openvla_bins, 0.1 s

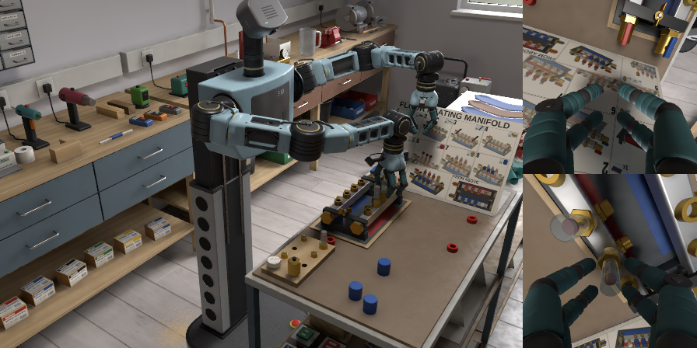R 396 48 1607, 2 89 46, -36 -42 83, 30, tips 19 -23 131, 19 23 131, -19 23 131, -19 -22 131. L 523 -149 1700, 2 89 45, -93 -15 34, 16, tips 19 16 131, 19 -16 131, -19 -16 131, -19 16 131. Base. Camera 889, -2 -89 -46

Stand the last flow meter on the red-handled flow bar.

123 118 116 128 128 128 69 128 128 128 128 128 128 128 128 128 128 127 128 116 136 118 128 128 128 58 128 128 128 128 128 128 128 128 128 128 128 128 128 128 128
